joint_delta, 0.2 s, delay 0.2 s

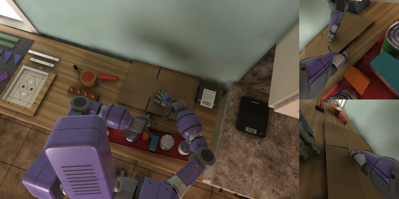R joints 76 36 -76 77 71 -45 -12, 555 -122 10, -4 -7 -100, 66 75 -8, 30, tips 56 104 75, 27 143 96, 5 153 102, -18 145 97. L joints 84 19 -96 108 47 -83 86, 365 -39 38, -35 5 -93, -93 12 36, 19, tips 56 -104 74, 24 -127 113, 4 -150 106, -16 -130 110. Torso joints 480. Base. Camera 151 -141 1219, 33 10 -94, 31 -95 1

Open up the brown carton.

R505490496486505485496498i501499501m501497503r501501499 L486494482484442520507501i500497498m500497496r500500500 B500500500
